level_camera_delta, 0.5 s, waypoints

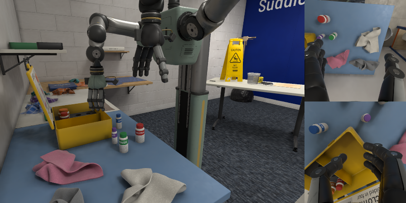R -242 243 764, 0 100 -1, -5 -1 -100, 35, tips 0 -27 145, 23 25 146, 0 26 146, -23 26 146. L -3 70 554, 1 100 0, 51 -1 -86, 126, tips 0 76 145, 23 -74 147, 0 -74 147, -23 -74 147. Base. Camera 412, 0 28 96, 100 -1 0

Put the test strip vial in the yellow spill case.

R568523460500522500501t500500500i500500500m500500500r500500500 L501500500 B500500500
